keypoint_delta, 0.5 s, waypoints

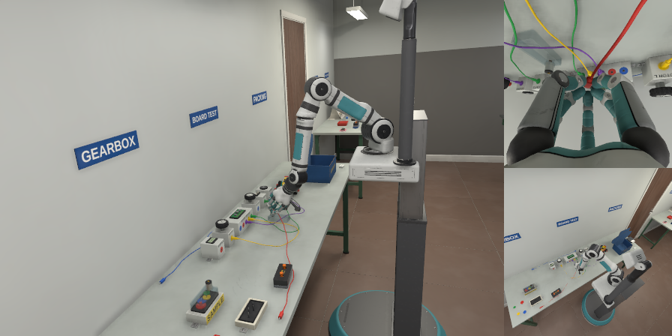R 50 715 1704, -49 77 42, -85 -52 -5, 12, tips 0 -17 146, 17 0 145, 7 10 144, -7 10 143, -12 -4 143. Base. Camera 843, -2 28 96, 100 8 0

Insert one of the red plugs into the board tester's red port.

R437502527460494458483506448t500505497i491498497m498498499r503497498l503501499 B500499500
